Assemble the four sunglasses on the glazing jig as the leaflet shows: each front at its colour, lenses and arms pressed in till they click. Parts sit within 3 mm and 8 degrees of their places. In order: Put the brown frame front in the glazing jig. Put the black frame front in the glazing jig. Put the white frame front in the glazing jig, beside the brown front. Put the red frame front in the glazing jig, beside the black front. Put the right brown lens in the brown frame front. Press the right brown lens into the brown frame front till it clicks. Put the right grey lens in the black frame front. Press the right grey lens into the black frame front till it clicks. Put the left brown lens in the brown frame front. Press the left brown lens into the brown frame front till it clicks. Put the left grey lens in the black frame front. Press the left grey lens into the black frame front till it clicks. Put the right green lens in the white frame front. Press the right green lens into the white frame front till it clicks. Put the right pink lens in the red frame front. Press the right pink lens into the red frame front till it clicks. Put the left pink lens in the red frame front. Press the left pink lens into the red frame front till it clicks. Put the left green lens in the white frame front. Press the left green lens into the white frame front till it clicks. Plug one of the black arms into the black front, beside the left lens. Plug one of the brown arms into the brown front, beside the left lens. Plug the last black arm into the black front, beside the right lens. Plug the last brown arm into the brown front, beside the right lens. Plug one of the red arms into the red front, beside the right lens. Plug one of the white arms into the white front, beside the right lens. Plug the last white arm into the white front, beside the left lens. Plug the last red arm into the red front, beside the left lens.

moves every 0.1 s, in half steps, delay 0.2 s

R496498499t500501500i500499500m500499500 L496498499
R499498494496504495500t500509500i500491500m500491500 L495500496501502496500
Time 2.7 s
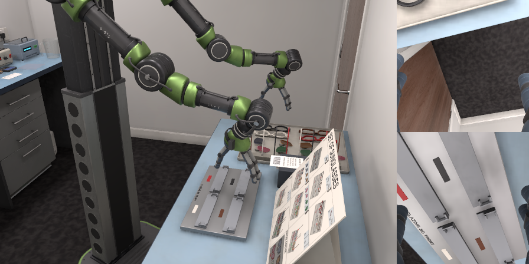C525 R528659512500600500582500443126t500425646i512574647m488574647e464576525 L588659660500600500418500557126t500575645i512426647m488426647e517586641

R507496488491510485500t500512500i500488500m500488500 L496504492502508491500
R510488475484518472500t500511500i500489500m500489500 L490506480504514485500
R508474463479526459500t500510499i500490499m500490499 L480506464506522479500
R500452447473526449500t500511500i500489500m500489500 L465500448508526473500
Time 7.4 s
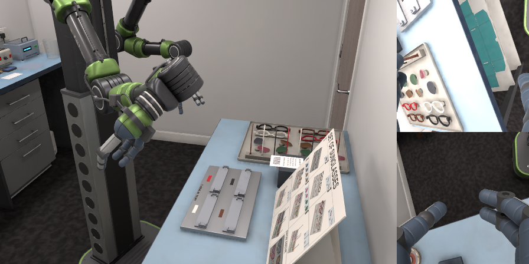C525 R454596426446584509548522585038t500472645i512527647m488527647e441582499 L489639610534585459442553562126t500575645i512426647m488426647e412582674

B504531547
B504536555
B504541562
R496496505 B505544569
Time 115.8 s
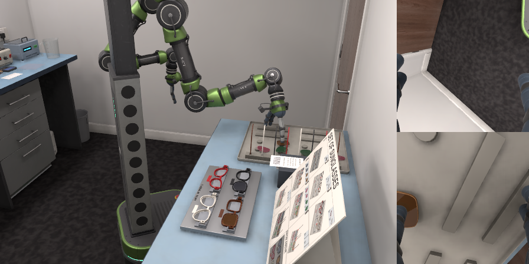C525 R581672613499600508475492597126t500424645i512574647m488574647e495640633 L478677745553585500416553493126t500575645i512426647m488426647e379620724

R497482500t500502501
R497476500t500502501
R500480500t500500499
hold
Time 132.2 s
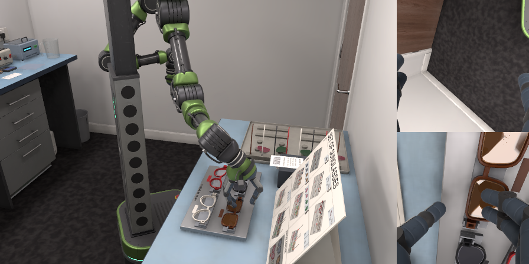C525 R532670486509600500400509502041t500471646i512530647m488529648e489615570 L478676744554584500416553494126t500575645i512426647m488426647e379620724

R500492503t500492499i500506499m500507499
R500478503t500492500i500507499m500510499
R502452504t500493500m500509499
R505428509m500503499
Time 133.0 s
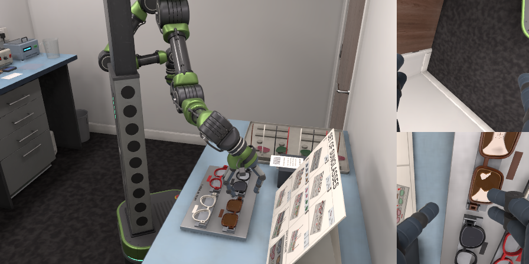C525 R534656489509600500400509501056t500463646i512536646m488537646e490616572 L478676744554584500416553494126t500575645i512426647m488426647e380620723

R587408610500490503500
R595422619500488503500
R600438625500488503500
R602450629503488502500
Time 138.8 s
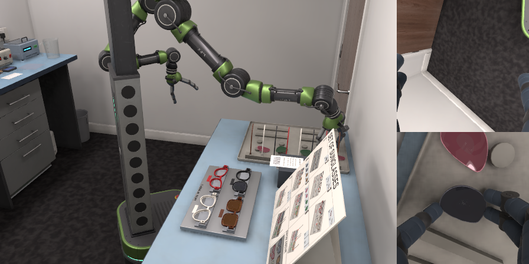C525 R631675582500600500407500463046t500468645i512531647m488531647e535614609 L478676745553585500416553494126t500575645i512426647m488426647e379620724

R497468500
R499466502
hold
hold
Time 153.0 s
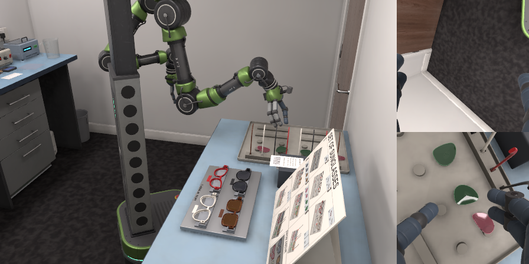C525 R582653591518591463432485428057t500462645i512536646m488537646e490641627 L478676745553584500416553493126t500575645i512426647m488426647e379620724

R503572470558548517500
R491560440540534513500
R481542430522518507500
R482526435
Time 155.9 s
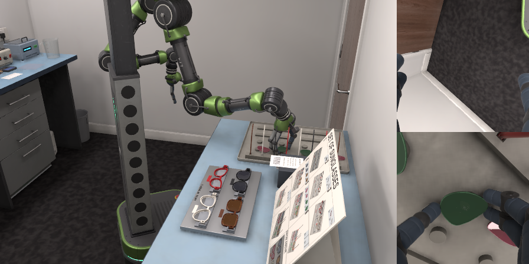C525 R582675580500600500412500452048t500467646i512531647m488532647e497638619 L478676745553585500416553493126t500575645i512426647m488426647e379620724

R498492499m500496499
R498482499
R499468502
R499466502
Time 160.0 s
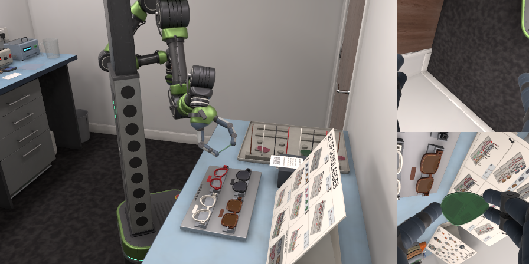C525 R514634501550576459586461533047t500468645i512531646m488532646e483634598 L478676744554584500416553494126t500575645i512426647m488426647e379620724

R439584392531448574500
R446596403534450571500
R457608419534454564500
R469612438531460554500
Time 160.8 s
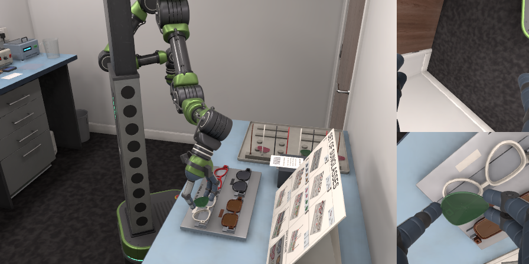C525 R498664476501600501573499568047t500468645i512531646m488532646e489616571 L478676744554584500416553494126t500575645i512426647m488426647e380620723

hold
R502502501
hold
hold
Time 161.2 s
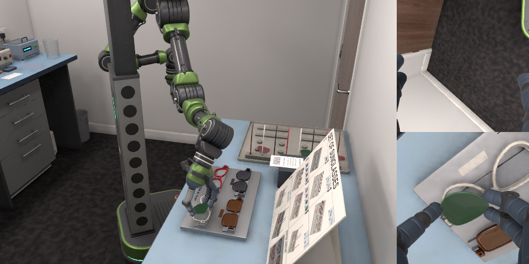C525 R498667475500600501573499569047t500468645i512531646m488532646e489615571 L478676744554584500416553493126t500575645i512426647m488426647e380620723

R502506501497496500500
R503512502497494500500
R503518502
R503516502
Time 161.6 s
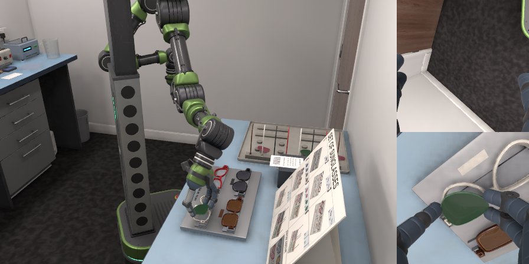C525 R498668475500600500572500570047t500468645i512531646m488532646e489616571 L478676744554584500416553494126t500575645i512426647m488426647e379620723

R500512503
hold
hold
hold
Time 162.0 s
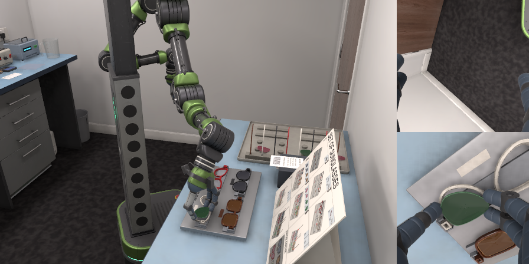C525 R499670475500600500571500570047t500468645i512531646m488532646e489616571 L478676744554584500416553494126t500575645i512426647m488426647e379620723

Rt500502500i500498500m500498500
Rt500501500i500500501m500499500
Rt500498500i500502500m500502500
Rt500497500i500503500m500503500
Ri500503500
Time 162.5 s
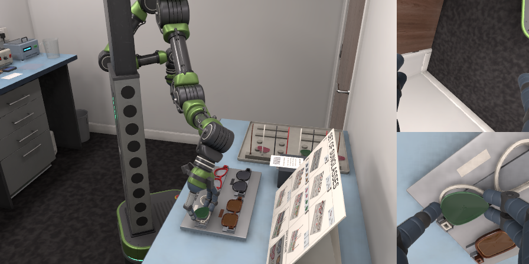C525 R499670475500600500571500570048t500466645i512531646m488532647e489616571 L478676744554584500416553494126t500575645i512426647m488426647e379620724

hold
R500496503i500503500
R500492503
R500490503
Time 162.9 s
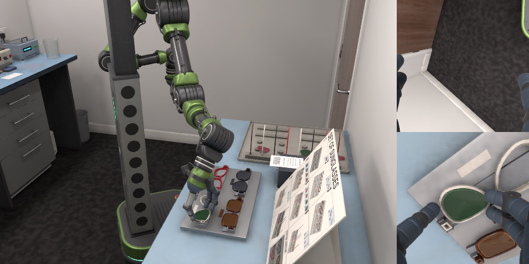C525 R499670475500600500571500570052t500464645i512533646m488534647e489616571 L478676744554584500416553494126t500575645i512426647m488426647e379620724

hold
hold
hold
hold
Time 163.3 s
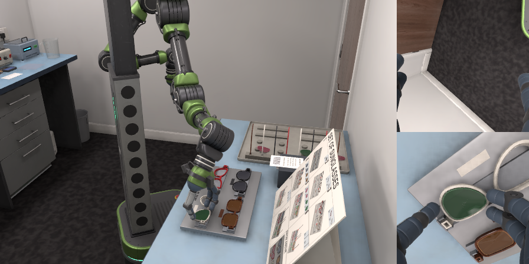C525 R499669475500600500571500570053t500464645i512535646m488535647e489616572 L478676744554584500416553494126t500575645i512426647m488426647e379620723

R487496490498500503500
R476496479492500507500
R466494469490500510500
R466496469490500510500
R475502476492500507500
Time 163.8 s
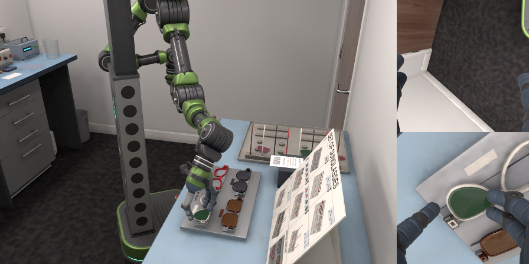C525 R496669473497600497571504570053t500464645i512535646m488535647e489616571 L478676744554584500416553494126t500575645i512426647m488426647e379620723

R486512489
R494518498
R497518500
R499524502i500500501
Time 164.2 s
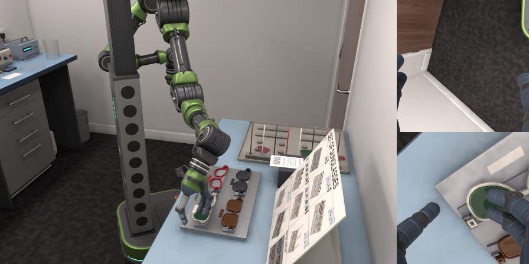C525 R493670469495600494571508570054t500464645i512535646m488535646e488614569 L478676744554584500416553493126t500575645i512426647m488426647e379620723

R499528502
R499528502
hold
R499512502i500501502m500501502
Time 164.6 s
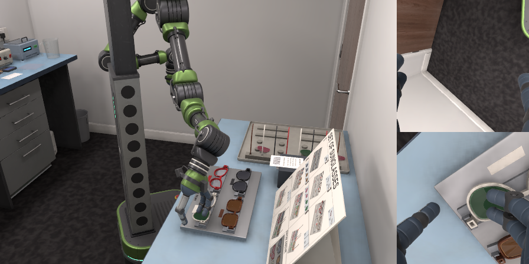C525 R493670469496600494571507570053t500464645i512535646m488535646e488613568 L477677745554584500416553493126t500575645i512426647m488426647e379620724

R499498502
R499496502
hold
hold
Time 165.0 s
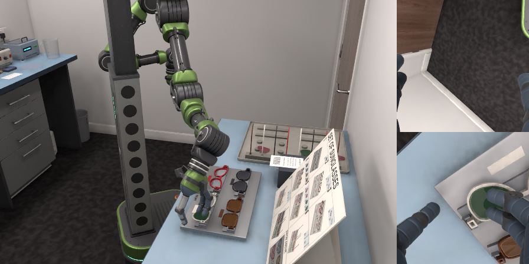C525 R493670469495600495571507570054t500464645i512536647m488536647e488614569 L478677744554584500416553494126t500575645i512426647m488426647e379620724

hold
R499484504t500496500i500504500m500504500
R498468506499498502500t500487500i500514500m500514500
R493452525500492500500t500479500i500522499m500522499
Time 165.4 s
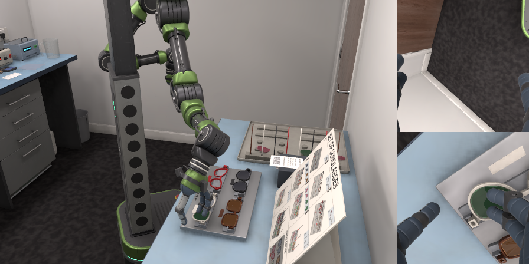C525 R493670469495600494571508570056t500464645i512536647m488536647e488614569 L478676744554584500416553494126t500575645i512426647m488426647e379620724

R487446553500484500500t500475500i500525499m500525499
R479448593501474498500t500473500i500526499m500526499
R475454627504466498500t500483500
R479464653504462498500t500489499i500510499m500510499
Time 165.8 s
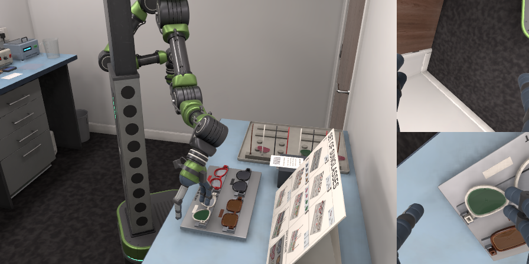C525 R491662476495600493566508575111t500436646i512564647m488564647e486621576 L478676744553584500416553494126t500575645i512426647m488426647e380620723

R485472667506460499500i500503500
R495480673506460499500m500501500
R505484673507460498500
R517488672507460498500
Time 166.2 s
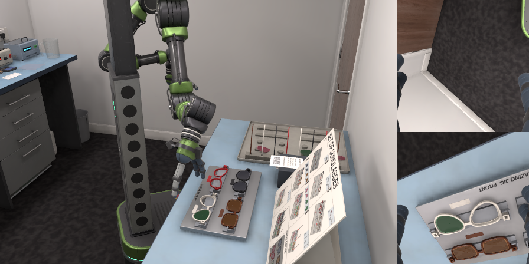C525 R488657501497600494548506587126t500425645i512574646m488574646e481634597 L478676744553584500416553493126t500575645i512426647m488426647e379620724

R525492671508460499500
R534496670507460500500
R543498667507460500500
R554500665506460499500
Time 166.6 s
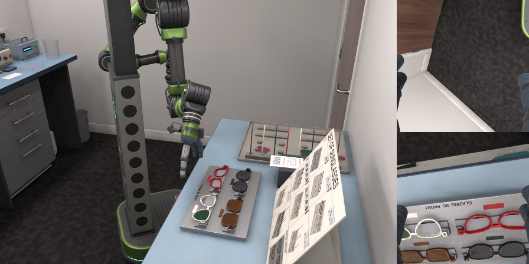C525 R492655528499600497528504596126t500425645i512574647m488574646e477641619 L478676744553584500416553494126t500575645i512426647m488426647e379620724

R562502662507460498500
R573504657508460499500
R580506652508460499500
R589508647507462500500
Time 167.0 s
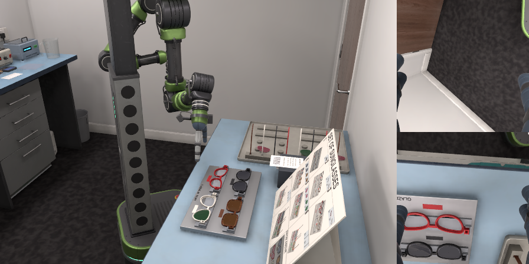C525 R501655553499600499506501600126t500425645i512574647m488574646e471642639 L478676745553584500416553493126t500575645i512426647m488426647e379620724

R594510643507462500500
R605512636507462500500
R611514631507460500500
R622516624507460500500
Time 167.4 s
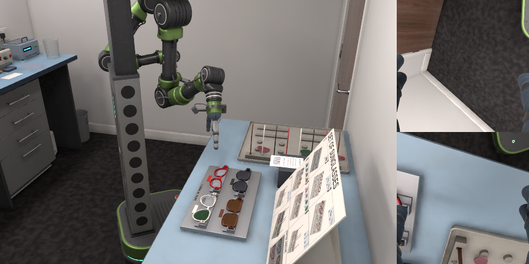C525 R516657576498600502485498599126t500425645i512574647m488574646e461641647 L478676745554584500416553493126t500575645i512426647m488426647e379620724

R628518616507460500500
R637522608508460499500
R639526595507458500500
R626534562507460500500
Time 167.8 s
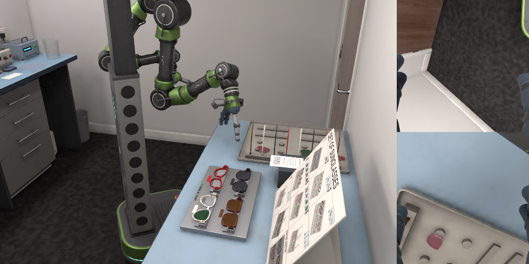C525 R535659595496600504464495593126t500425645i512574647m488574646e460641640 L478676745554584500416553493126t500575645i512426647m488426647e379620724

R606540526507464500500
R566540493506474499500
R531534473
R507522475501494498500
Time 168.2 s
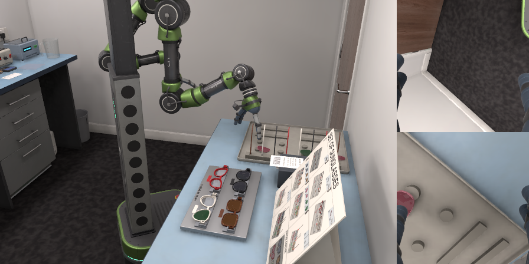C525 R552665602494600506446492584126t500425645i512574647m488574646e471642635 L478677745553585500416553493126t500575645i512426647m488426647e379620724

R499510484
hold
hold
hold
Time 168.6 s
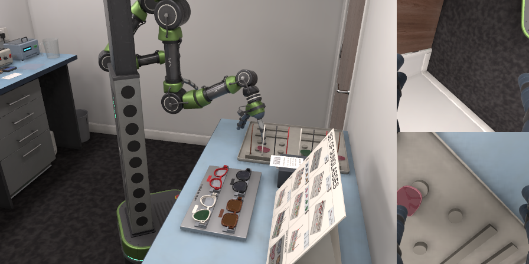C525 R553668599494600506444492582126t500425645i512574647m488574646e471642635 L478676745554584500416553493126t500575645i512426647m488426647e379620724

hold
hold
R498500499
hold
hold
R500500500
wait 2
R497508500501500498500
R497516500
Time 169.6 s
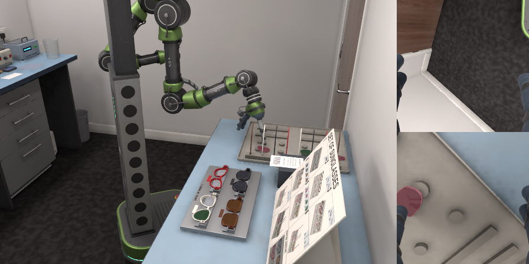C525 R553668598494600506444492582126t500425645i512574647m488574646e471642635 L478676745553584500416553493126t500575645i512426647m488426647e379620724

R494522501
R497522500501500498500
R497520500
R500516500
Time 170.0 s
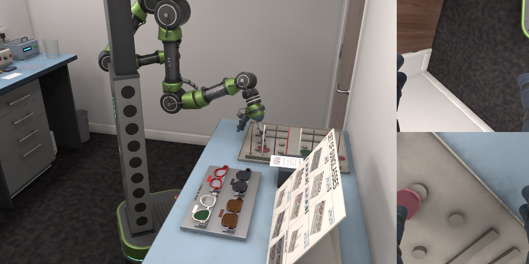C525 R553671598495600507444491582126t500425645i512574647m488574646e469642636 L478676745553584500416553493126t500575645i512426647m488426647e379620724

R500512500
hold
hold
hold
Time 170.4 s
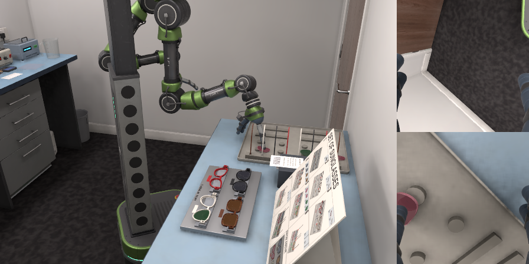C525 R553673598495600507444492582126t500425645i512574647m488574646e469642636 L478676745554584500416553493126t500575645i512426647m488426647e379620724

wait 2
R493500502
R489498504t500501501
R485496506
R484498505
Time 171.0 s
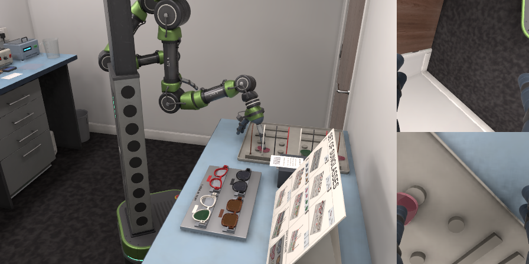C525 R553673598496600507444492582126t500424645i512574647m488574646e468642636 L478677745553584500416553493126t500575645i512426647m488426647e379620724

R482498507
R482500507
R482500507t500504502
R484502505
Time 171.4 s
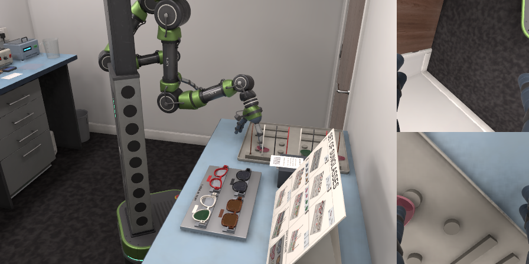C525 R551672599496600507444492582126t500423645i512574647m488574646e465642637 L478676745553584500416553493126t500575645i512426647m488426647e379620724

hold
R493502502t500505502
R497498500
R499492502
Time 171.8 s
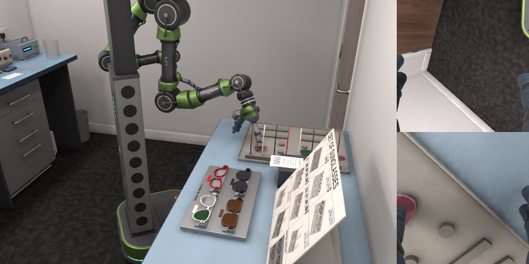C525 R548672600496600506444492582126t500423645i512574647m488574646e463642638 L478676745554584500416553493126t500575645i512426647m488426647e379620724

R499484502t500504501
R500478500
R500480500t500500499
Rt500497499
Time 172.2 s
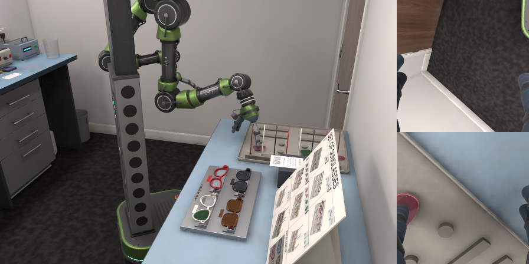C525 R548671600496600507444492582126t500428647i512574647m488574646e464642637 L478676745553584500416553493126t500575645i512426647m488426647e379620724

hold
hold
hold
R500496500t500504500i500496500m500496500
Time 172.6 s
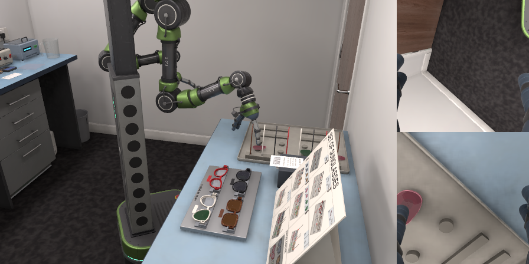C525 R548669600495600507444491582126t500425646i512574647m488574646e465642637 L478676745554584500416553493126t500575645i512426647m488426647e379620724

R500492500t500512500i500488500m500488500
R500488500m500488500
R499486502t500510499i500490499m500489499
R499484502t500510499i500490499m500489499
R500482500t500511500i500489500m500488500
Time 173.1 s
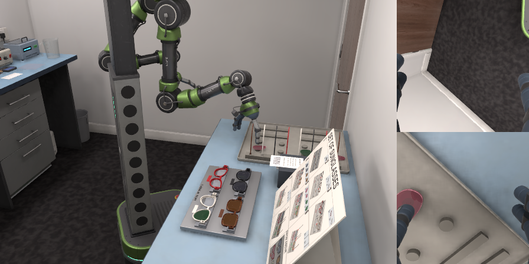C525 R548668600495600507444491582109t500436646i512563647m488562647e465642637 L478676745553584500416553493126t500575645i512426647m488426647e379620724

R503482500t500512500i500488500m500487500
R506484499497498500500t500512500i500487500m500487500
R514488498496496499500t500512500i500488500m500488500
R520492497491494498500t500512500i500488500m500488500
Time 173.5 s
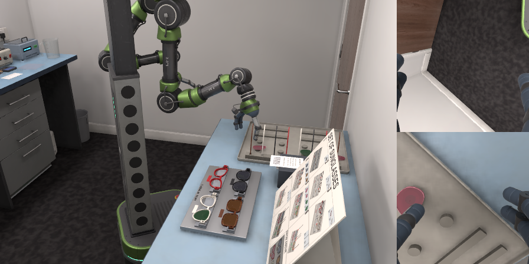C525 R548665600495600507444491582082t500449646i512549647m488548646e467642637 L478676745554584500416553493126t500575645i512426647m488426647e379620724

R525498497490494500500t500512500i500488500m500488500
R531502496488492499500t500504500i500497500m500497500
R535504494488492499500t500518496i500486498m500486498
R539506492487492497500t500502500i500499500m500499500
